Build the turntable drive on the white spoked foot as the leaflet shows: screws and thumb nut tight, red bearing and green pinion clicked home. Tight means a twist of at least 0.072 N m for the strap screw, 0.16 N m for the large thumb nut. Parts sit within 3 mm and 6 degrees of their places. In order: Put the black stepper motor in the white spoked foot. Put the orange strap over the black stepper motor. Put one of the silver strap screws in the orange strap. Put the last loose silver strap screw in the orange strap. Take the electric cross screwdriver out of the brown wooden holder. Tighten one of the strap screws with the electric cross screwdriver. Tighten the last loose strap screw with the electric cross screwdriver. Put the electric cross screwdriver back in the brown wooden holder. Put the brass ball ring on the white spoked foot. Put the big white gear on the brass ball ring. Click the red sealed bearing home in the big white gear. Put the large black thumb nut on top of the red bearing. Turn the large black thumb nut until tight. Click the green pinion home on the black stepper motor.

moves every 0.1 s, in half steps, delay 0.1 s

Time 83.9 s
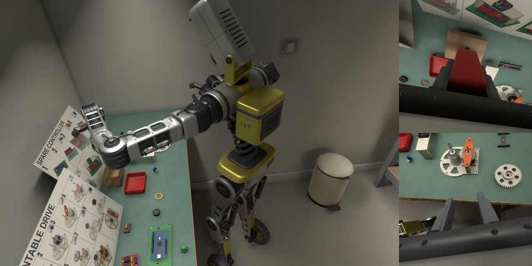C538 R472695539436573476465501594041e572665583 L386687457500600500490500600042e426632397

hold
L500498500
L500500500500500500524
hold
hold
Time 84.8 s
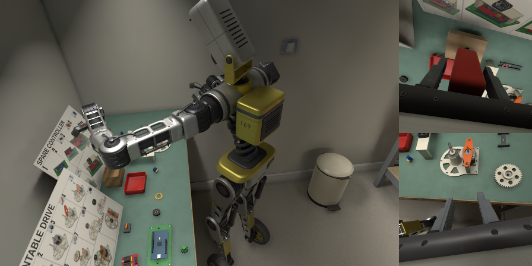C538 R473695539436573476465501594041e572665583 L386686457500600500490500600066e426631397

L500428500
L502426501
L502430501
L500448500
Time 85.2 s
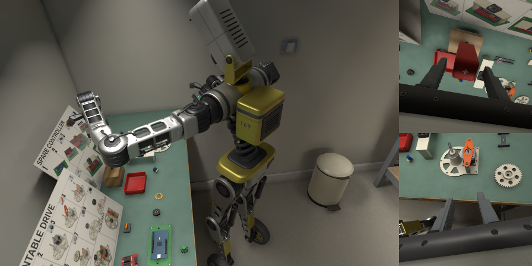C538 R473695539436573476465501594041e572665583 L387671457500600500490500600066e426630398

L500476500
hold
hold
L494494515502506508500
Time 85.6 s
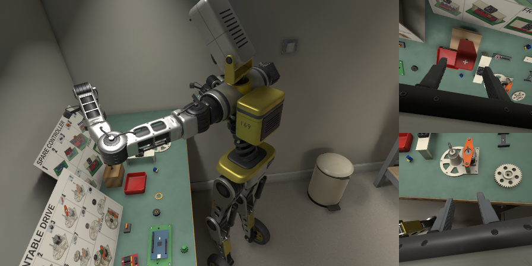C538 R473695539436573476465501594041e572665583 L387665457500600500490500600066e425629399

L490486531505514516500e498492508
L486478543506520523500e494490511
L485474549508522527500e494492511
L483474552508524527500
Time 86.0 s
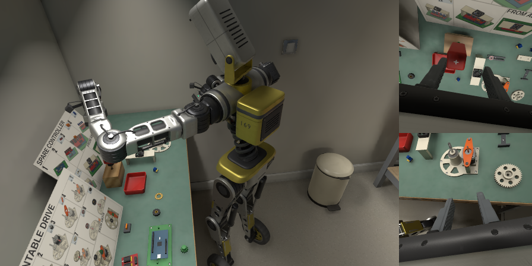C538 R473695539436573476465501594041e572665583 L385662463490599503500496600066e424627401

L483474552508524527500
L485474553508524527500
L485476553510524528500
L484478555510524528500
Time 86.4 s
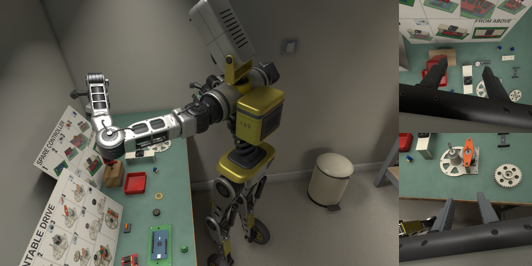C538 R473695539436573476465501594041e572665583 L381656474471595513519492598066e423627404

L484480555508524527500
L485482553508524527500
L487482554508524527500
L487484554508524527500
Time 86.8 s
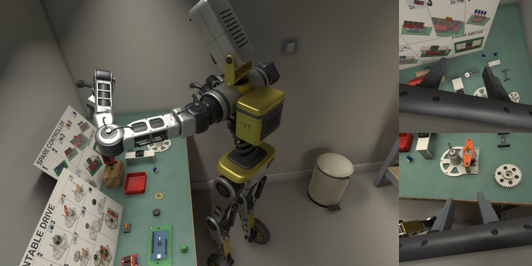C538 R473695539436573476465501594041e572665583 L378652487456586526538492592066e421627406

L485486553510524528500
L488488552508524527500
L490488549507522524500
L492490541507518520500
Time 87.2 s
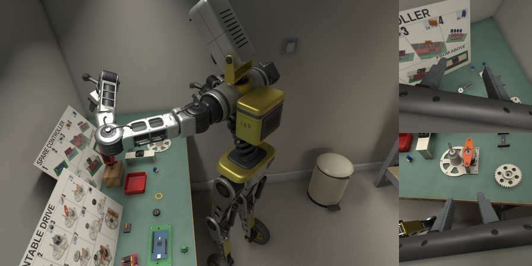C538 R473695539436573476465501594041e572665583 L375648498445574540555496583066e420627409

L494494528506514514500
L497498514502508508500
hold
hold
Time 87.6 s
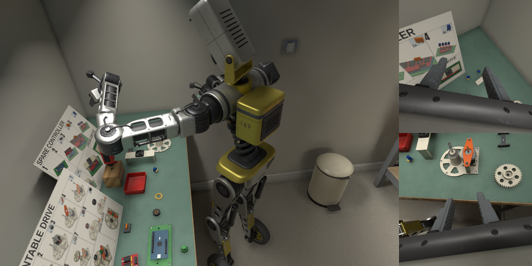C538 R473695539436573476465501594041e572665583 L374647505442566548564500577066e420628410

L500500500
B499500500
B492500500
B478500500
B463500500
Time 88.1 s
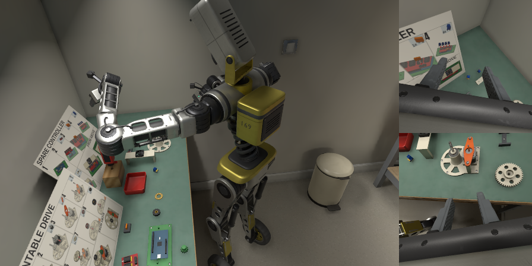C538 R474695538436573476465501594041e573665582 L375647504442566548564500577066e421628409

B452500500
B445500500
B443500499
B446500499
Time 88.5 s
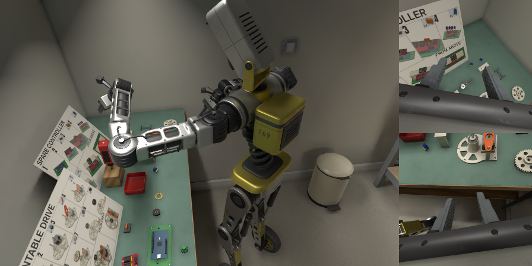C538 R489695522436573476465501594041e586665569 L390647488442566548564500577066e434628395

B455500500
B467500500
B481500500
B494500502
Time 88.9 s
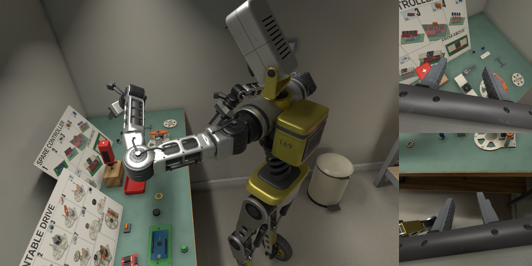C538 R503694509436573476466500594041e601665554 L404647475442565548564500577066e449628381

B501500509
B502500519
B501500530
L500498496 B500500540
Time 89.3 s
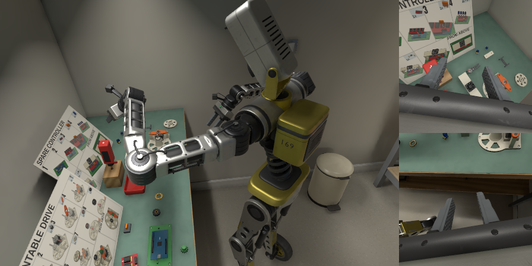C538 R500695507437573474462501592041e599665554 L402647469440566546561500579066e451628377

R498500499 B499500549
R498500499500498500500 L499500497 B499500557
L501500498500498500500 B500500565
L501500498 B500500571
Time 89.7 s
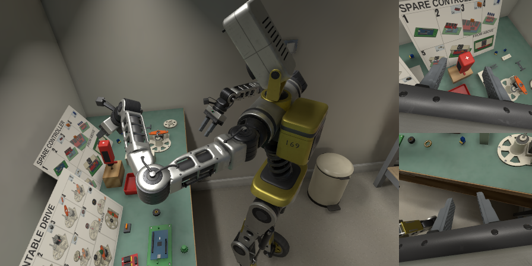C538 R490695495442573464447501585041e582665558 L400647442434566536548500588066e461628361

R498500499 B500500574
B500500577
B500500579
B500500579
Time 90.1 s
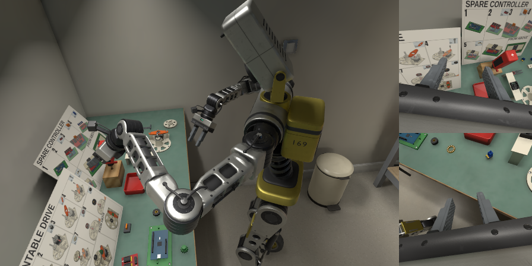C538 R479695476452573451429501571041e555665558 L403647404427566519526500597066e481628340

B500500576
B500500573
B500500569
B500500563
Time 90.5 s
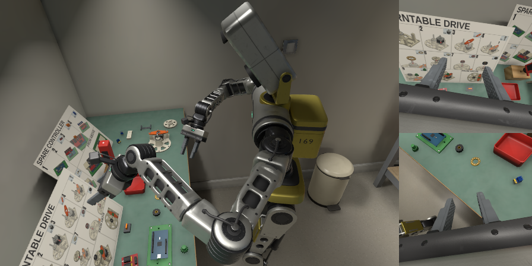C538 R473695455465573442415501552041e527665552 L415647368425566502503500600066e507628322

B500500556
B500500547
R501500503 B500500538
L499500502 B500500528
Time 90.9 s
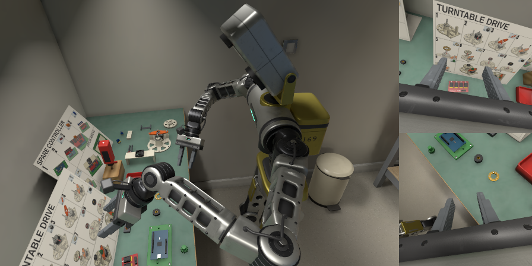C538 R471695440474573437408501538041e508665543 L429647344425566490487500599066e528628314

B500500518
R499500502 L496500503
hold
L499500502
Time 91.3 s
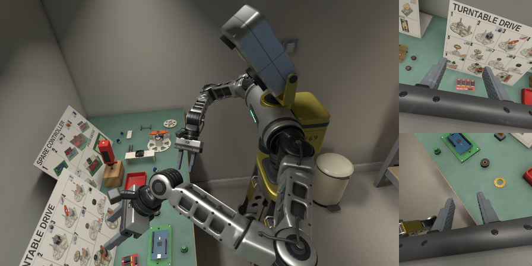C538 R472695436477573436406501534041e503664540 L433647339426566487483500598066e535628312

hold
hold
hold
hold
R474514497500508500510
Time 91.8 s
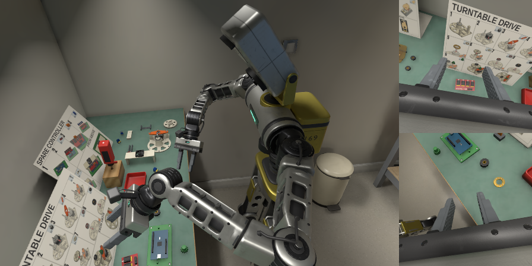C538 R471695436477573436406501534041e503664540 L433647339426566487483500598066e535628312

R449528493499516502500
R430542492497522501500
R423550491496524503500
R423552491496524503500
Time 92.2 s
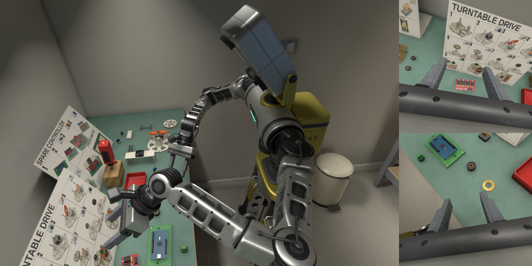C538 R460702435469572438411501546051e502668537 L433647339426566487483500598066e535628312

R431552493499524502500
R444544495499520502500
R459534496499514502500
R478518499
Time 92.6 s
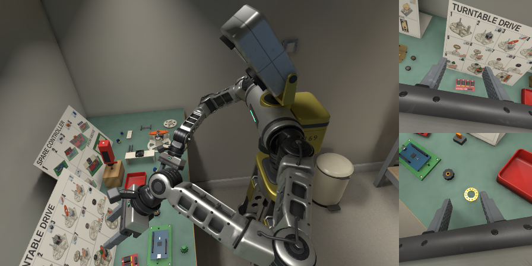C538 R446712433459571443419500559051e501674529 L433647339426566487482500598066e535628312

R493506501
hold
hold
R492518489
R486534479
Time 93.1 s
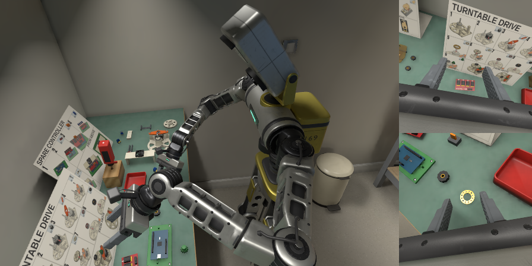C538 R444714433458571444420500560051e501675528 L433647339426566487483500598066e535628312

R485540478
R485538481499502502500
R490532485
R492524489
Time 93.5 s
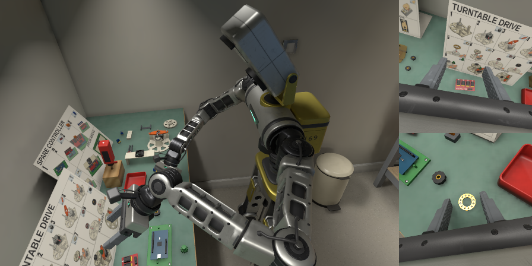C538 R441720429458571444420500560051e501679522 L433647339426566487482500598066e535628312

R496512495
hold
hold
R500500500500500500460
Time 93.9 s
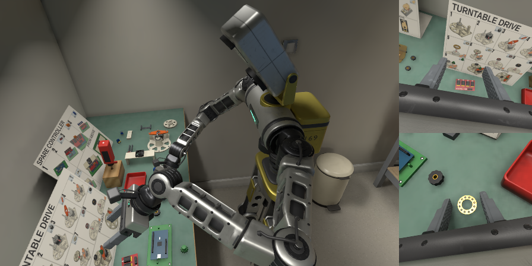C538 R440725427457570444421500561051e501680520 L433647339426566487483500598066e535628312

R500502500500500500460
R500500500500500500460
R500500500500500500490
R500500500500500500490
R500500500500500500490
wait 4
R497474510500502500500e492484514
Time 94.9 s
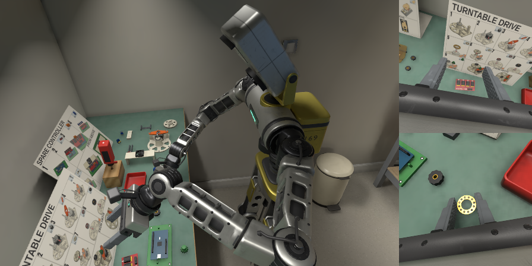C538 R440725427457570444420500561033e501680520 L433647339426566487483500598066e535628312

R496446525500506500500
R492432548501512498500
R489434571501516498500
R487436584500520500500
